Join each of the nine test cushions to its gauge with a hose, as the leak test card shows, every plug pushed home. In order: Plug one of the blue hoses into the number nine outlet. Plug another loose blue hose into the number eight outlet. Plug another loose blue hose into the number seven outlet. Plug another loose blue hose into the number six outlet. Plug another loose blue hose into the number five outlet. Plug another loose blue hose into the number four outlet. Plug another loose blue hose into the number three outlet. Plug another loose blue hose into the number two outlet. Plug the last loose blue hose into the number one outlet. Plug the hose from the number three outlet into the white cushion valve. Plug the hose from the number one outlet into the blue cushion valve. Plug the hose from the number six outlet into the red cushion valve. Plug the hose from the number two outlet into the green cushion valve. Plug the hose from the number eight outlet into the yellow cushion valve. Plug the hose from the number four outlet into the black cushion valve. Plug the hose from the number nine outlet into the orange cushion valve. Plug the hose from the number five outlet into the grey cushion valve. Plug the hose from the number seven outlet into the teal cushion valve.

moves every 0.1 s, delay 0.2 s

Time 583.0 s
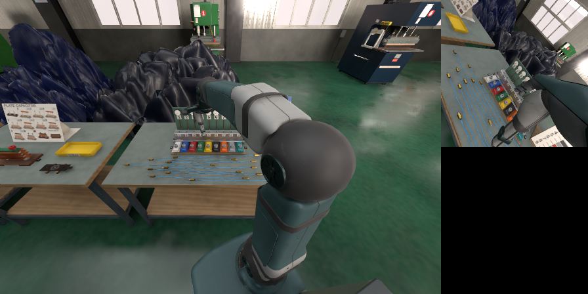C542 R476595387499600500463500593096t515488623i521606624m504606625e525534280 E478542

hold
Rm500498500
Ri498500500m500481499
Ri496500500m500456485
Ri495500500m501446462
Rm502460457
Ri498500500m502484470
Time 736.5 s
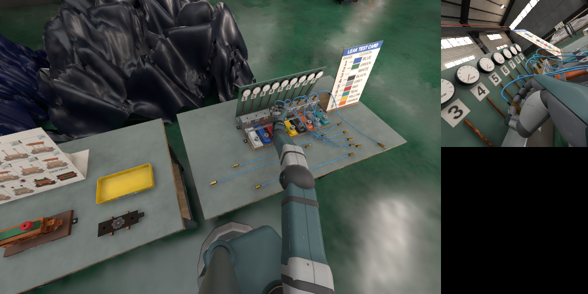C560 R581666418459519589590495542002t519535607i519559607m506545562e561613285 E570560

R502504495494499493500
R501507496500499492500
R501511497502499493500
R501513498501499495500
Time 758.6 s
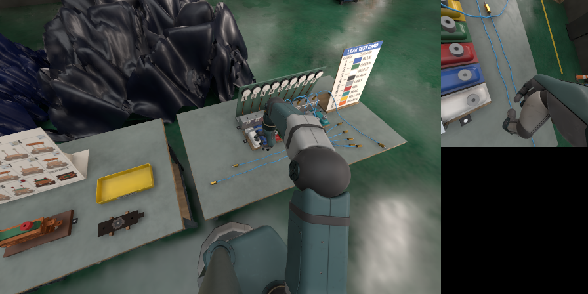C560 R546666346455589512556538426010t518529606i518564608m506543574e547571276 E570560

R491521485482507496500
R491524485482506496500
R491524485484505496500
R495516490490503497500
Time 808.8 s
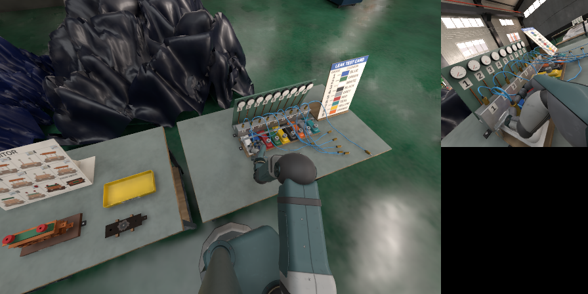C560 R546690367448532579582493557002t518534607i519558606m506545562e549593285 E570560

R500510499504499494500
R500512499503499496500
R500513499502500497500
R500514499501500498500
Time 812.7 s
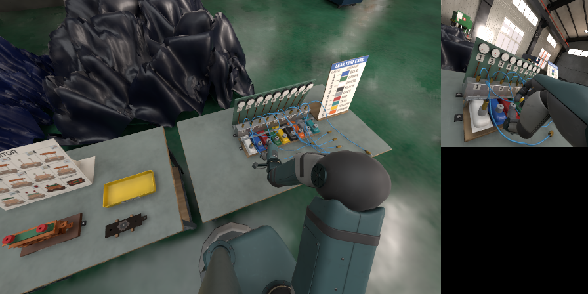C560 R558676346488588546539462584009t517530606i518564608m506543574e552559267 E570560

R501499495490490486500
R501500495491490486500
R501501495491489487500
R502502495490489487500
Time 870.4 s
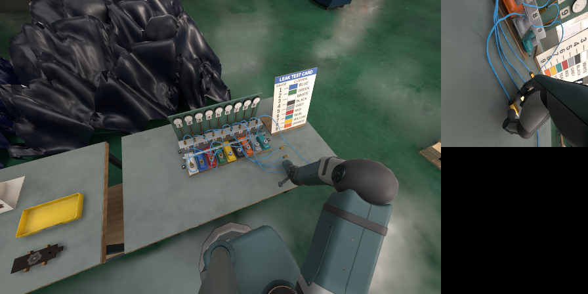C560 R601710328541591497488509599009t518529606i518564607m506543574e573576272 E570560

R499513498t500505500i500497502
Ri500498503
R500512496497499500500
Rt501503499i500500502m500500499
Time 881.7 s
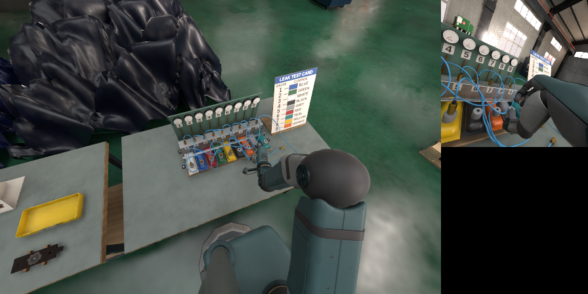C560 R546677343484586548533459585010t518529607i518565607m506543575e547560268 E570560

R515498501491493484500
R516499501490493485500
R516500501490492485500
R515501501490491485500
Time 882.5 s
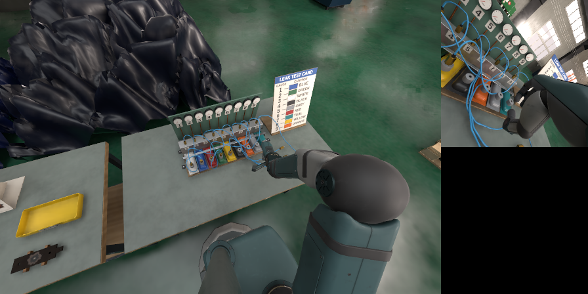C560 R559678343516596522497478597010t518529607i518565607m506543575e550554264 E570560

R516507500490489487500
R516508501490489488500
R516510501490488488500
R516512500490488489500
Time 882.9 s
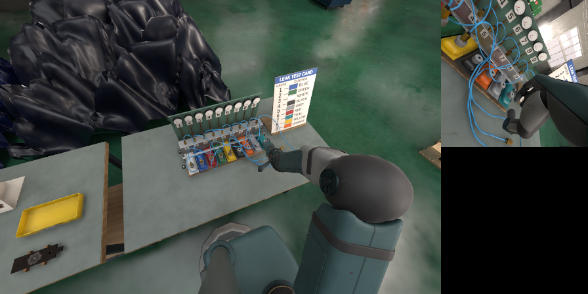C560 R566680343531594512479494598010t518529607i518565607m506543575e552556264 E570560

R515512500491489490500
R510507500494493494500
hold
R501500499
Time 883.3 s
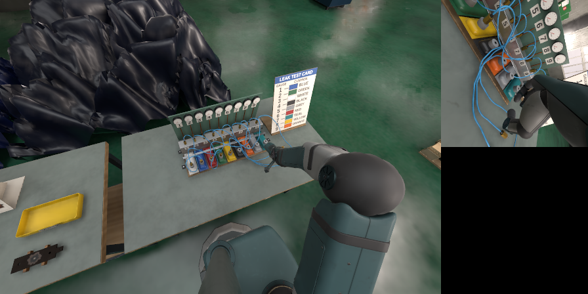C560 R572685343542591506465510593010t518529607i518565607m506543575e555559267 E570560

hold
R500500500 B501500500
B509500500
B523500500
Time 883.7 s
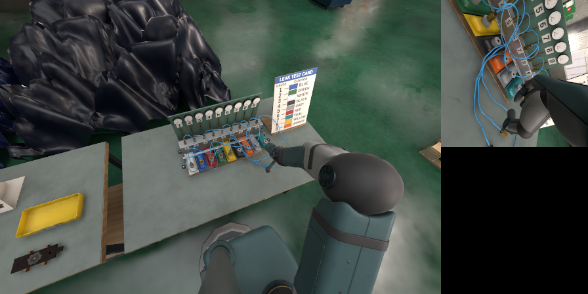C560 R573685343542591506465510593010t518529607i518565607m506543575e555559267 E570560

B538500500
R503501501500500500500 B550500499
B557500499
B559500499
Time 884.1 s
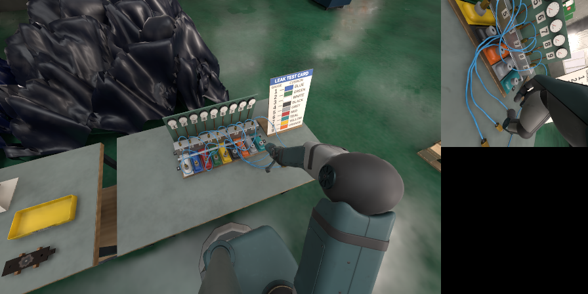C560 R573685343542590506464510593010t518529607i518565607m506543575e552559266 E570560

B554500499
B545500500
B531500500
B515500500
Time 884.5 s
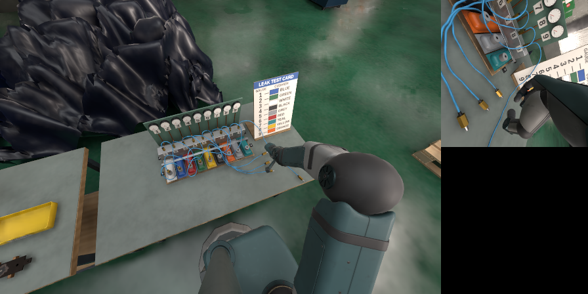C560 R572685343542591506464510593010t518529607i518565607m506543575e554559267 E570560

hold
hold
hold
hold
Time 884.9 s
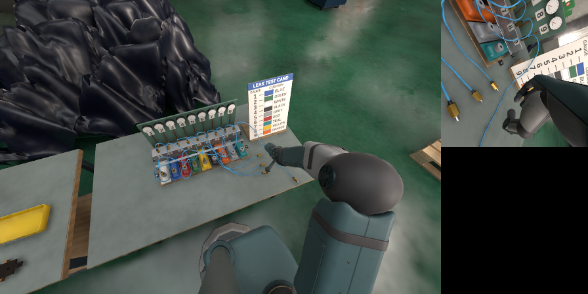C560 R573685343542590506464510593010t518529607i518565607m506543575e555559267 E570560

hold
hold
hold
hold
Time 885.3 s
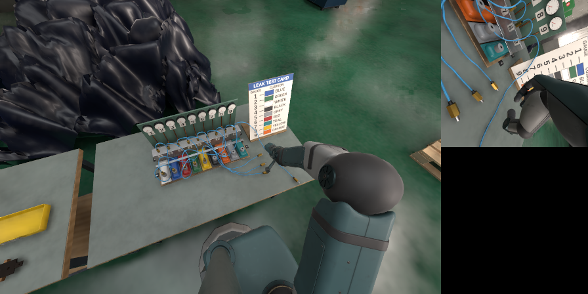C560 R573685343542591506464510593010t518529607i518565607m506543575e555559267 E570560

R495513497500499500500
R490525495500498500500
R488532494500498500500
R488532494500498500500
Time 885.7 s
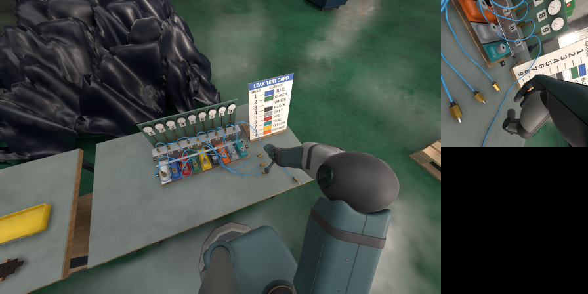C560 R570691342542590507463510592010t518529607i518565607m506543575e554562269 E570560

R487532493500498500500
R487531494500498500500
R490527496500498500500
R493523497
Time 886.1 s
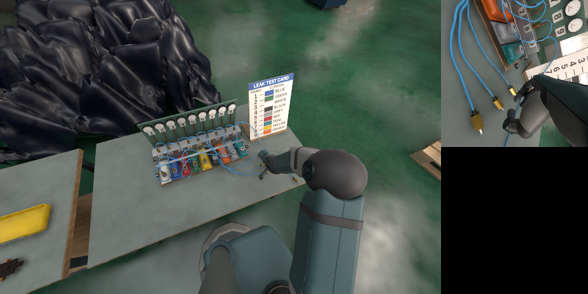C560 R566703340542591508460510591010t518529607i518565607m506543575e553570275 E570560

R496518498
R498514499
R499512500
R500514499
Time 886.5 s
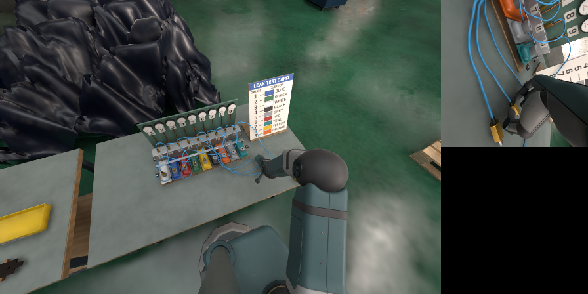C560 R564710339541591509460510591009t518529607i518564606m506543575e553576278 E570560

R500513497t500505500i500498503
hold
hold
R502513495498499499500t501502499i499502503
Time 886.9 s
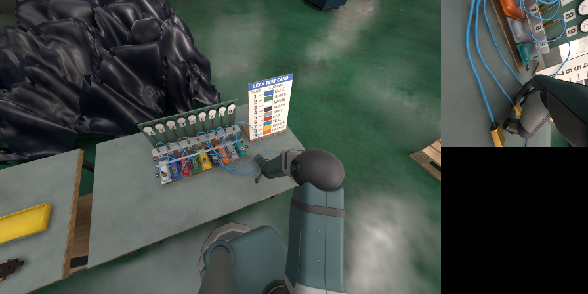C560 R563711341541591510460508591005t516531606i519560604m507543575e552578279 E570560

Rt503510495i501495499m500500497
Rt503517491i502488496
Rt503519490i502486495m500500497
Rt503519490m500500497
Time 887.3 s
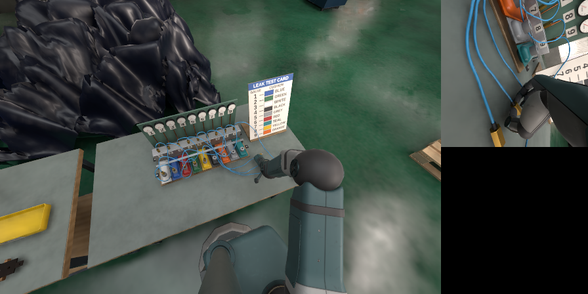C560 R563711341541591511460507591003t517534605i519559603m507543572e552578280 E570560

R503510494i501486495m500500497
R504509493m500500497
R506505494m500500497
R508500497
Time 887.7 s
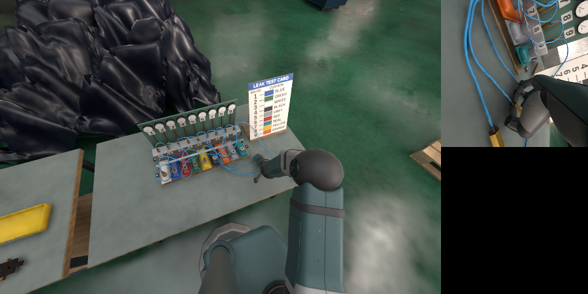C560 R562711340540591511460507591002t517534605i521558605m507544569e552577279 E570560

R508491498i500485492m500500497
R507477498t503519489i501483491m500500497
R504466499t502516492i500485493m500500497
R502463499t501512494i500489495m500500497
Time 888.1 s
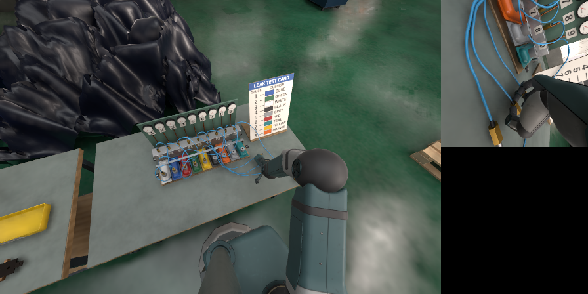C560 R563706339541591509459509591001t518535605i521559606m507544565e552573276 E570560

R501463500t501509496i500492496m500501498
R501464500
R500472500t501511495i501491496m500501500
R500486500t501510495i502492496
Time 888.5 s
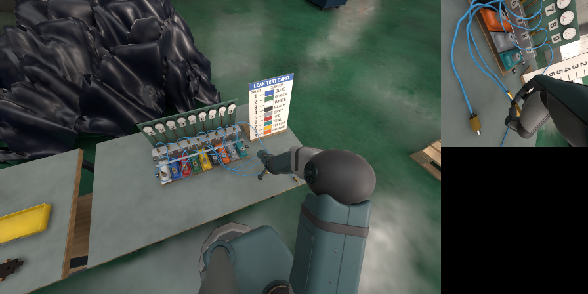C560 R564691339542590509459509591002t517534607i518559607m507544562e551561269 E570560

hold
R501500500
hold
R497495500502503503500
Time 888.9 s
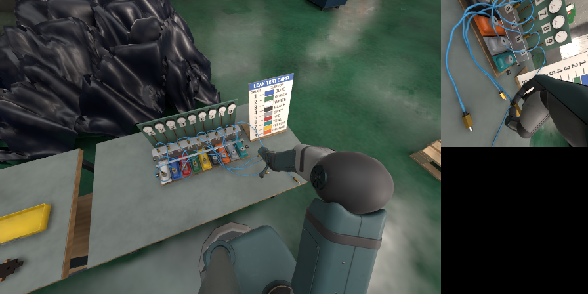C560 R564687339542591509459510591002t517534607i519559607m507545562e551558267 E570560

R491488500504508507500
R486482499507512511500
R484481499508513512500
R483482499508512513500
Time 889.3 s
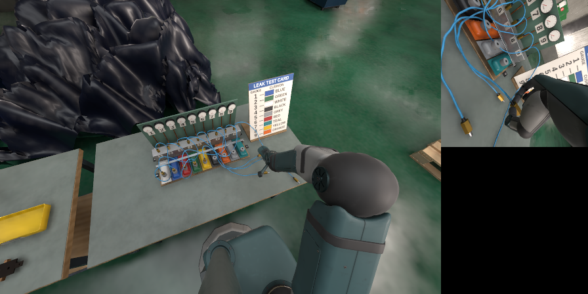C560 R560683339534593510468501595002t517534607i520558607m507545562e550555265 E570560

R483483499507512513500
R482484499507512514500t500510495
R480486499508511514500
R479487499508510515500
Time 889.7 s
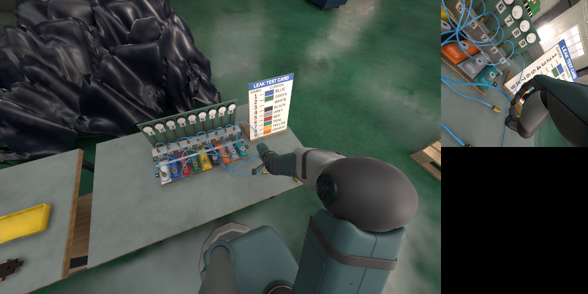C560 R553676339518597516486487598002t517534607i520559607m507545562e547551260 E570560

R479489498507510515500i501491495
R478490499507509516500
R477492498507509516500i501492495
R476494498507508516500
